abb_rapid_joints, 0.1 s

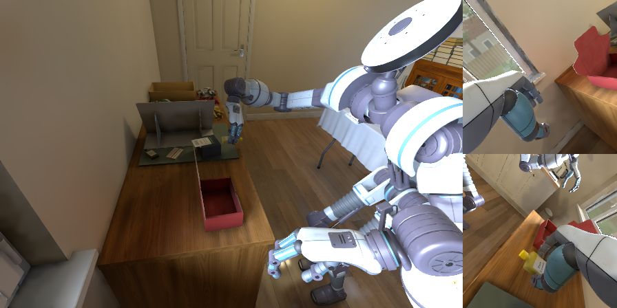R joints 59 61 -17 118 96 -83 -57, 603 -296 172, 23 0 -97, -3 100 -1, 41, tips 22 29 153, 30 90 154, 6 90 154. L joints 32 43 32 135 62 -87 3, 567 422 254, 31 -6 -95, -91 25 -32, 52, tips 21 -22 153, 30 -94 154, 6 -94 154. Torso joints 400. Base. Camera 752 654 726, -13 -82 -56, -99 13 4
T_ROB_R: MoveAbsJ [58.9,60.6,-17.4,117.8,96.1,-82.9,-56.7], vmax, fine, tool0;
T_ROB_R: g_MoveTo 40.7;
T_ROB_R: Set_thumb [21.5,28.7,152.9];
T_ROB_R: Set_index [29.8,89.9,154.1];
T_ROB_R: Set_middle [5.7,89.6,154.3];
T_ROB_L: MoveAbsJ [32.1,43.2,31.6,135.1,61.6,-86.9,2.6], vmax, fine, tool0;
T_ROB_L: g_MoveTo 51.8;
T_ROB_L: Set_thumb [21.3,-21.9,153.1];
T_ROB_L: Set_index [29.9,-93.9,154.4];
T_ROB_L: Set_middle [6.2,-94.2,154.3];
Set_torso [400.5];
Set_base [0.0,0.0,0.0];

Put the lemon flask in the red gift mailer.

T_ROB_R: MoveAbsJ [64.1,54.3,-22.9,119.0,91.0,-83.6,-51.1], vmax, fine, tool0;
T_ROB_R: g_MoveTo 26.2;
T_ROB_R: Set_thumb [22.1,44.0,149.6];
T_ROB_R: Set_index [29.7,79.2,152.0];
T_ROB_R: Set_middle [5.9,83.3,152.3];
T_ROB_L: MoveAbsJ [32.1,43.1,31.7,135.1,61.8,-86.8,2.5], vmax, fine, tool0;
T_ROB_L: g_MoveTo 52.2;
T_ROB_L: Set_thumb [21.7,-21.5,152.6];
T_ROB_L: Set_index [29.9,-94.0,154.4];
Set_base [0.0,0.1,0.0];
